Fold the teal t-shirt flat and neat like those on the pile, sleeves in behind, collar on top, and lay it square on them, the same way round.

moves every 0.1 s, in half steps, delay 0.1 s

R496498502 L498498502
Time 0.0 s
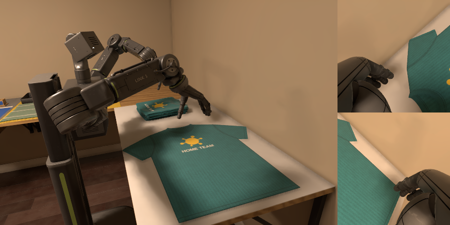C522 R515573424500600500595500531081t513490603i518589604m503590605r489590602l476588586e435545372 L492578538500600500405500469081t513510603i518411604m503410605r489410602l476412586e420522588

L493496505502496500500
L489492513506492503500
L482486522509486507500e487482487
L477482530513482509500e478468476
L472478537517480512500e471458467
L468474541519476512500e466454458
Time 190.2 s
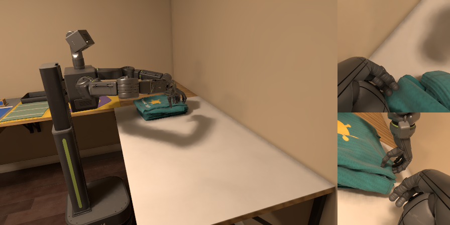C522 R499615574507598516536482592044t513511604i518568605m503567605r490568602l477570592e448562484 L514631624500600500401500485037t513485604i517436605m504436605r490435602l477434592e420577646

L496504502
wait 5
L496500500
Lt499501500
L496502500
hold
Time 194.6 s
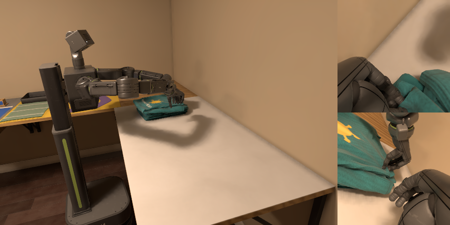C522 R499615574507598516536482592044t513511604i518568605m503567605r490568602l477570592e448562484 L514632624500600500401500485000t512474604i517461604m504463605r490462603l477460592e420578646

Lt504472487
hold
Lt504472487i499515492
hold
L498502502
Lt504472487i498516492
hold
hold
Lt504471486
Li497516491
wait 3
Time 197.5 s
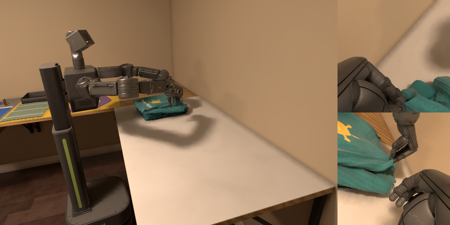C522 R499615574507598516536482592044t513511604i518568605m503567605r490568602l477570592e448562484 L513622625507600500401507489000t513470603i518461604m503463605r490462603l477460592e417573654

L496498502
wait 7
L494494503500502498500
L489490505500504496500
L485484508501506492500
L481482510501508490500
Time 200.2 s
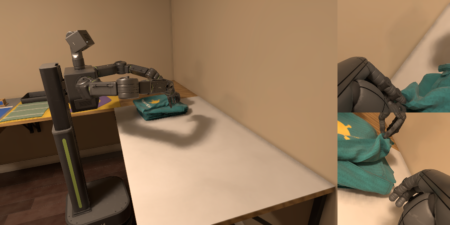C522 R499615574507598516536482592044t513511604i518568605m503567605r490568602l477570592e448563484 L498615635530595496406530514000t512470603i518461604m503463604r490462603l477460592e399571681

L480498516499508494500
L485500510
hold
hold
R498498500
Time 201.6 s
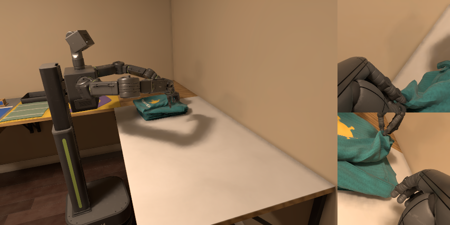C522 R498615576506599515534484593059t512504605i518575606m503575605r490576602l477576591e450562487 L495614638533594494408534519000t512470603i518461604m503463604r490462603l477460592e395572685

R478506556492480501500i500505499r500507500l499506497
R478508556490478501500r500503500l499504498e530494559
R478510556490476501500r500501500l500503498e528496559
R481514550490476501500
R483516544490476501500
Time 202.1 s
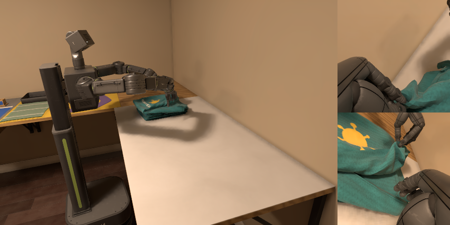C522 R494617588503600509520491598081t512490603i518589604m503589605r490590602l476587586e455561497 L495614638533594494408534519000t512470603i518461604m503463604r490462603l477460592e395572685

R486518537490476503500
R489520529490476503500
R492522519492478503500
R495526512494480501500
R495532506
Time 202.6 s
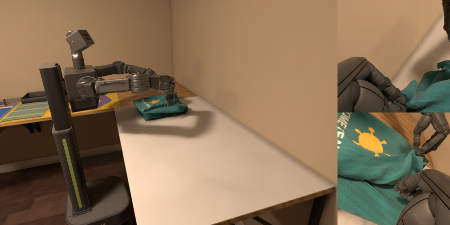C522 R492621595500600502503498600081t512490603i518589604m503589605r490590602l477585587e459563506 L495614638533594494408534519000t512470603i518461604m503463604r490462603l477460592e395572685

R496538502
R496540500498498500500
R498538500
R498528500
hold
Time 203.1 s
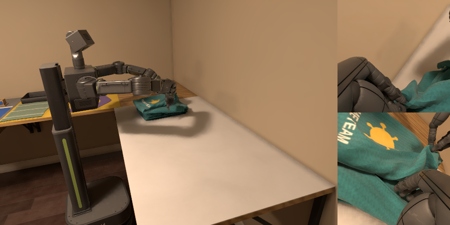C522 R492629596500600500497500600081t512490603i518589604m503589605r490590602l477585587e460568509 L495614638533594494408534519000t512470603i518461604m503463604r490462603l477460592e395572685

hold
hold
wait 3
R498496500
hold
hold
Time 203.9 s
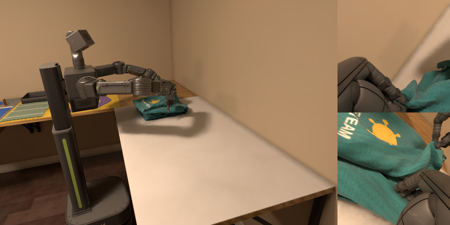C522 R492631596500600500497500600081t512490603i518589604m503589605r490590602l477585587e460569509 L495614638533594493408534519000t512470603i518461604m503463604r490462603l477460592e395572685

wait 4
R496500500
R496502500
hold
R498502500
R498502500
R498502500
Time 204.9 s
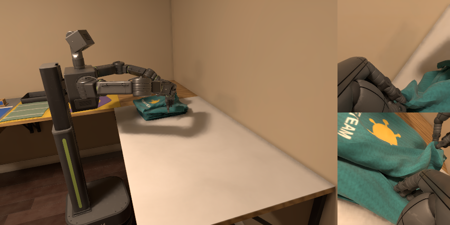C522 R492631596500600500497500600081t512490603i518589604m503589605r490590602l477585587e460569509 L495614638533594493408534519000t512470603i518461604m503463604r490462603l477460592e395572685

R498502500
R498502500
R498502500
R498502500
R498502500
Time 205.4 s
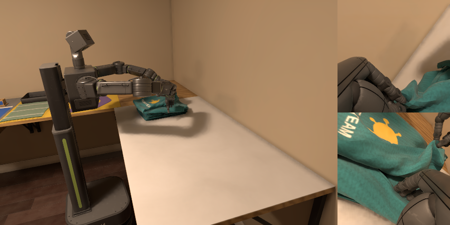C522 R492632596500600500497500600081t512490603i518589604m503589605r490590602l477585587e461569509 L495614638533594493408534519000t512470603i518461604m503463604r490462603l477460592e395572685

hold
R496502500
hold
hold
R498500500
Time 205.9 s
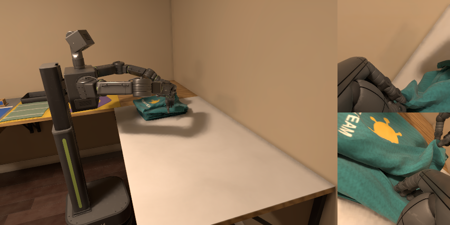C522 R492632596500600500497500600081t512490603i518589604m503590605r490590602l477585587e461570509 L495614638533594493408534519000t512470603i518461604m503463604r490462603l477460592e395572685

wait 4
R498500500
R498502500
hold
R498500500
hold
hold
R498502500
hold
hold
R498500502
R497500508
R497500512
R496502516m500501500
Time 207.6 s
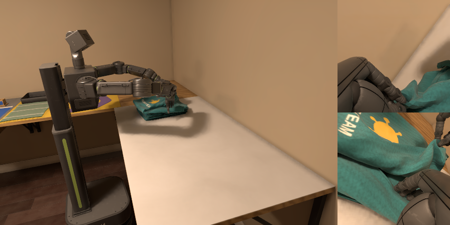C522 R492632596500600500497500600081t512490603i518589604m503589605r490590602l477585587e461570509 L495614638533594494408534519000t512470603i518461604m503463604r490462603l477460592e395572685

R496500518
R496500518m500503500
R496500518
R498500516
R498500516
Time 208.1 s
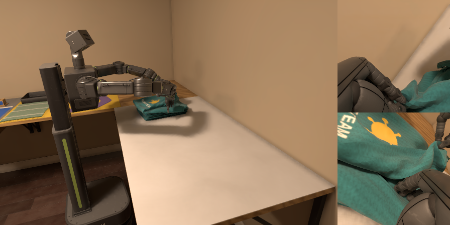C522 R492633599500600500497500600081t512489603i518589604m503590605r490590602l477585587e461570512 L495614638533594493408534519000t512470603i518461604m503463604r490462603l477460592e395572685

R496500516
R496500516m500501499
R496500516
R498500516
R498500516
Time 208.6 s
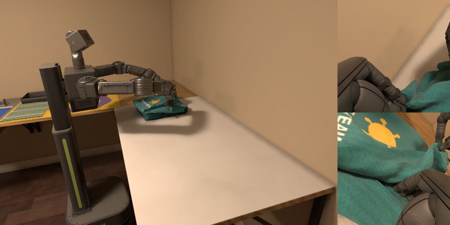C522 R491633602500600500497500600081t512489603i518589604m504590605r490590602l477585587e462570515 L495614638533594494408534519000t512470603i518461604m503463604r490462603l477460592e395572685

R499500512
R497500508
hold
Rm499501501
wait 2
Rt500505501i500495501m500496500r500495500l499495503
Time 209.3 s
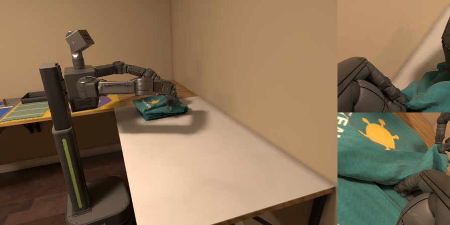C522 R491633605500600500497500600081t512489603i518589604m503589605r490590602l477585587e462571517 L495614638533594494408534519000t512470603i518461604m503463604r490462603l477460592e395572685

R500502502
R500502504t500505501i500494501m500496500r500495500l500495502
R500500504t500506500i500495500m500495500r500495500l500495502 L498498500
R500500504t500506500i500495500m500494500r500495500l500495502
R500500504t500505500i500496500r500495500l500495501
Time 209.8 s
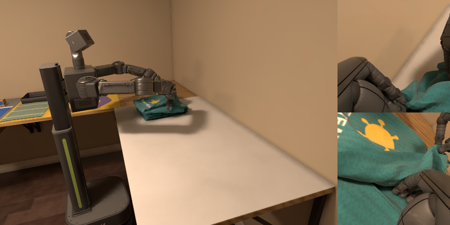C522 R491633605500600500497500600073t513497605i518581605m503585605r490582602l477576591e462571517 L495614638533594493408534519000t512470603i518461604m503463604r490462603l477460592e395572685

R500500504t500505500i500495500m500494500r500495500l500495500
R500500504t500506500i500495500m500494500r500495500
R500500504i500495500m500494500r500495500l500496500
R500500504t500505500i500495500m500494501r500495500l500495500
R499500506t500505500i500495500m500494501r500495500l500495500
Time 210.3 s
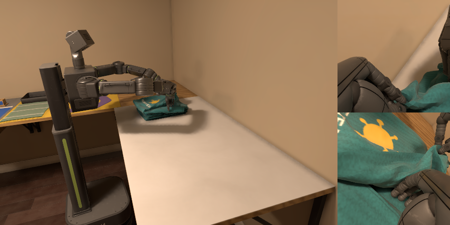C522 R492633607500600500497500600059t513505604i518575605m504579605r490575602l477569592e462571519 L495614638533594493408534519000t512470603i518461604m503463604r490462603l477460592e395572685

Rt500505500i500495500m500495500r500495500l500496500
R499502506t500505500i500495500m500495500r500495500l500496500
R500502504t500504500i500495500m499495500r500495500l500495500
R500502504t500504500i500495500m499495500r500495500
R500502504t500504500i500495500m499495500r500495500l500495500
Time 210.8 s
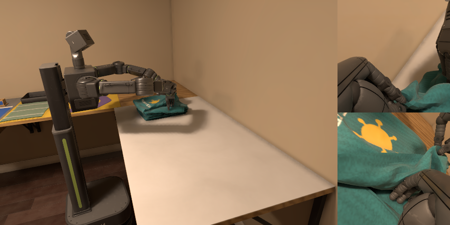C522 R492633608500600500497500600048t513511604i518569605m504574605r490568602l477562592e463571520 L495614638533594493408534519000t512470603i518461604m503463604r490462603l477460592e395572685

R502502504t500504500i500495500m500495500r500495500l500495500
R502502504t500504500i500495500m500495500r500495500l500495500
R502502504t500504500i500495500m500495500r500495500l500495500
R500502504t500504500i500495500m500495500r500495500l500495500
R500502504t500505500i500495500m500495500r500495500l500495500
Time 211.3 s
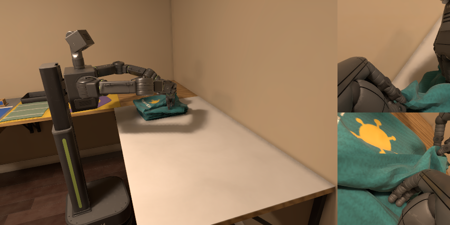C522 R492633609500600500497500600037t513516605i518564605m504567605r490559602l477554592e463571521 L494614638533594493408534519000t512470603i518461604m503463604r490462603l477460592e395572685

R499504506t500505500i500495500m500495500r500495500l500495500
R499502506t500506500i499494500m500495500r500495500l500495500
R499502506t500502500i499494500r500495500l500495500
R501502506i500494499m500495500r500495500l500494500
R501502506t500503499i500493499m500495500r500495500l500494500
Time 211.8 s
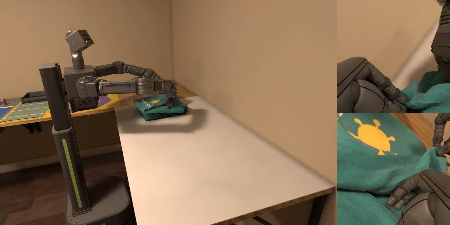C522 R492633610500600500497500600032t513515605i518558606m504561605r490552602l477546592e463571522 L495614638533594494408534519000t512470603i518461604m503463604r490462603l477460592e395572685

R501502506i500494500m500495500r500495500l500494500
R499502508m500495500r500495500
R499502508i500495500m500495500r500495500
R499502508i500494500m500495500r500495500
Ri500494500m500495500r500495500
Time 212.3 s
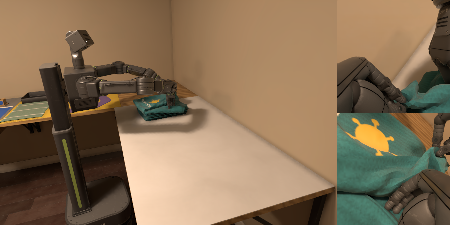C522 R493633611500600499497501600026t513513605i518550606m504554605r490544602l476540592e463572524 L495614638533594494408534519000t512470603i518461604m503463604r490462603l477460592e395572685

R499500506i500494500m500495500r500495500
R499502506i500493499m500495500
Ri500493499m500495500
Ri500494499m500495500
Ri500496499m499494500
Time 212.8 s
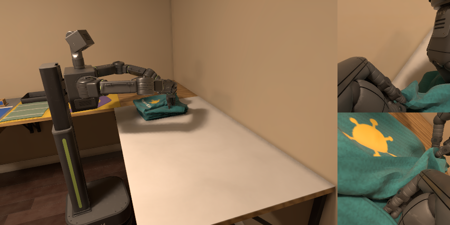C522 R493632612500600499497501600019t513513605i518542605m504547606r490539602l476540592e463572525 L495614638533594494408534519000t512470603i518461604m503463604r490462603l477460592e395572685

Rm499494500
Rm500494500
Rt500514499i499496499m500498499
Rt501526495i498491496m501495497
Rt503536489i497486493m501493495
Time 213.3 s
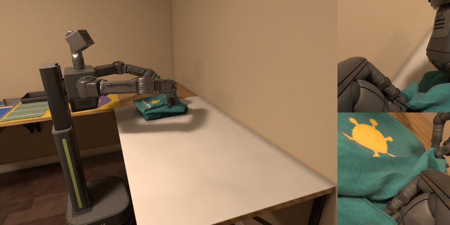C522 R493632612500600499497501600011t513516605i518537604m503541606r490538602l476540592e463572525 L495614638533594493408534519000t512470603i518461604m503463604r490462603l477460592e395572685

Rt504537486i498486492m501493496
Rt504531486m500493496
Rt504532486m500492496
hold
hold
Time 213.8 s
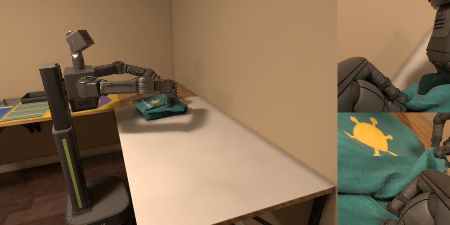C522 R493632612500600499497501600001t513525604i518537603m505539604r490539602l476540592e463572525 L495614638533594494408534519000t512470603i518461604m503463604r490462603l477460592e395572685

Rm500491496
Rt504532486
hold
hold
Rt504533485
R498498500
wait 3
R496496500
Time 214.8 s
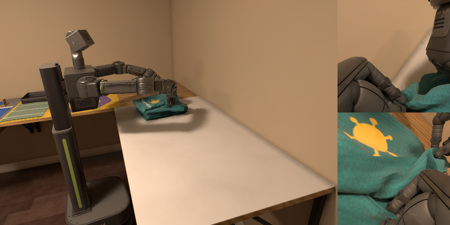C522 R493632612500600499497501600000t512525604i518537604m502538605r490538602l476540592e463572525 L495614638533594493408534519000t512470603i518461604m503463604r490462603l477460592e395572685

hold
R498494502
R498494500m502491495
hold
hold
hold
